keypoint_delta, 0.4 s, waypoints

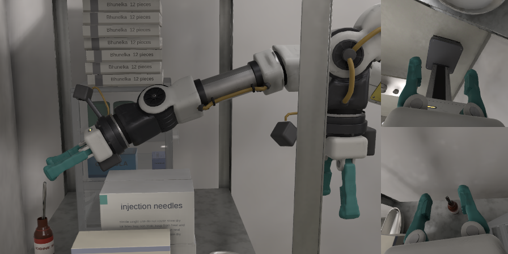R -220 200 690, -86 45 -23, -24 4 97, 44. L 194 213 571, 0 100 0, -12 0 99, 72. Camera 362, 0 19 98, 100 1 0

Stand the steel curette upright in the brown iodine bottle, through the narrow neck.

R552460503492500508500500520 L500501500500499500500499500
